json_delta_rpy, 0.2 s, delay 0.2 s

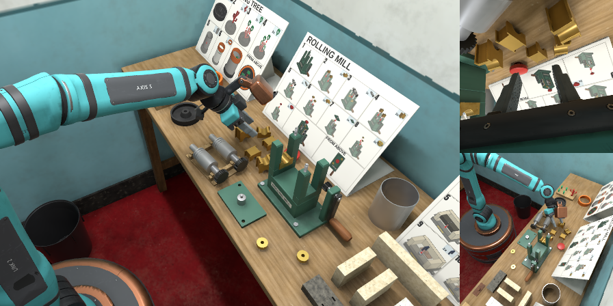R 756 -2 95, 55 -34 -77, 52 86 -1, 47. Camera 226 -553 800, 43 53 -73, 77 -64 0

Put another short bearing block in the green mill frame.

{"arm": {"position": {"x": 8.4, "y": 3.3, "z": -11.3}, "rotation": {"roll": 0.0, "pitch": -0.1, "yaw": -0.3}}}
